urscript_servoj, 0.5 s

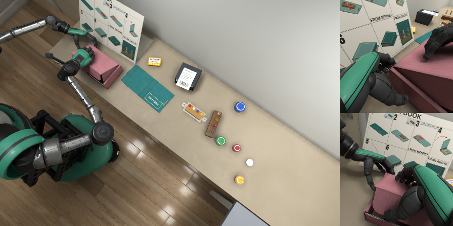R joints 68 33 -72 113 28 -66 86, 526 43 122, 13 43 -89, 99 -1 14, 78, tips 14 -1 124, 21 92 126, 4 93 125, -12 95 121, -28 93 108. L joints 69 38 -69 65 118 -52 -13, 598 97 55, -33 -58 -74, -86 50 -1, 71, tips 15 -4 125, 21 -90 124, 4 -89 126, -12 -90 122, -27 -90 109. Torso joints 233. Base. Camera 365 -671 1162, 18 13 -97, 60 -80 0
servoj([1.1882, 0.5760, -1.2494, 1.9657, 0.4964, -1.1558, 1.5017]) # right
rq_move(47) # right
set_thumb([0.014, -0.001, 0.124]) # right
set_index([0.021, 0.092, 0.126]) # right
set_middle([0.004, 0.093, 0.125]) # right
set_ring([-0.012, 0.095, 0.121]) # right
set_little([-0.028, 0.093, 0.108]) # right
servoj([1.2026, 0.6632, -1.1970, 1.1323, 2.0560, -0.9098, -0.2195]) # left
rq_move(68) # left
set_thumb([0.015, -0.004, 0.125]) # left
set_index([0.021, -0.090, 0.124]) # left
set_middle([0.004, -0.089, 0.126]) # left
set_ring([-0.012, -0.090, 0.122]) # left
set_little([-0.027, -0.090, 0.109]) # left
set_torso([0.233])
set_base([0.000, 0.000, 0.0000])

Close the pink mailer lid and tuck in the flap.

servoj([1.1638, 0.5726, -1.2586, 1.9375, 0.4807, -1.1223, 1.4984]) # right
rq_move(86) # right
set_thumb([0.015, 0.007, 0.125]) # right
set_index([0.021, 0.089, 0.126]) # right
set_middle([0.004, 0.092, 0.125]) # right
set_ring([-0.012, 0.093, 0.122]) # right
set_little([-0.028, 0.090, 0.109]) # right
servoj([1.2033, 0.6607, -1.1961, 1.1272, 2.0574, -0.9124, -0.2221]) # left
rq_move(71) # left
set_index([0.022, -0.087, 0.126]) # left
set_middle([0.004, -0.090, 0.126]) # left
set_little([-0.027, -0.091, 0.109]) # left
set_base([0.000, 0.000, 0.0004])
